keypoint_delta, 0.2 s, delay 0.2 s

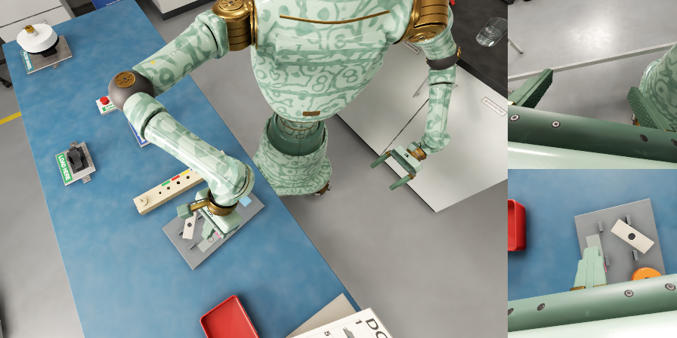R -135 643 139, -37 87 -33, -68 0 74, 0. L 470 903 411, -74 52 -41, -28 32 91, 110. Base. Camera 1570, -3 90 44, 100 3 0

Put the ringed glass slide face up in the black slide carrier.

R497531497500501500500501500 L500500500 B500500500
